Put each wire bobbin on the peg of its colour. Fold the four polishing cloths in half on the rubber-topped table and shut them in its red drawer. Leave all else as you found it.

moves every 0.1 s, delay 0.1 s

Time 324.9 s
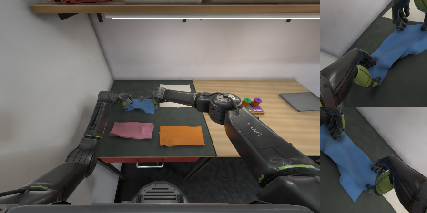C549 R489643383499600505476495597045t515516624i521576625m504577625r488577621l472579609e553572312 L444643379502600507475508403041t515482624i521426625m504426625r487425622l473423609e425614280 E500549

Rt500501500i500498500r500494500l500494500
Rt501508500i500496500m500498500 Lt500506501r500503500l500502500
Rt501514498i500493499m500497499 Lt500496500i500502500m500502500r500506500l500506500
Ri500494499m500496499r500498500l500498500 Lt501490498i500505499m500503499
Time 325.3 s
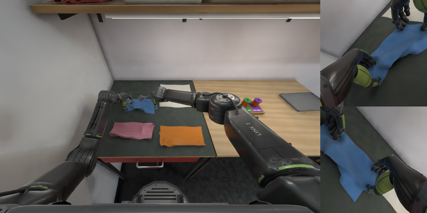C549 R488643383499600504475495597044t515516624i521574625m504576625r488573621l472574609e553572312 L444642379501600507475507403042t515483624i521426625m504426625r487425622l472423609e425614280 E500549

Rt501514498i500494499m500496500r500498500l500498500 Lt501488498i500506499m500504499r500504500
Rt500496501i500505501m500500501r500504500l500504500 Lt501492499r500503500l500503500
Rt500492502i500506501 Lt500496500i500501500m500501500
Ri500504501m500500501r500502500l500502500 L501501501t500498500r500502500l500502500
